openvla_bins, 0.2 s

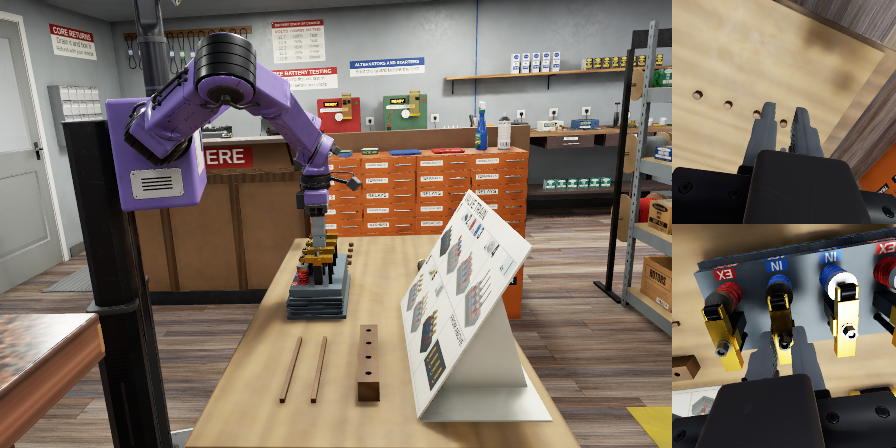R -38 38 1121, 4 97 24, 3 -25 97, 17. L -78 -91 1511, 5 97 24, -13 -24 96, 17. Base. Camera 474, -5 -97 -25

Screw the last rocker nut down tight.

128 128 128 124 49 108 47 128 128 128 128 128 128 46 128 128 128
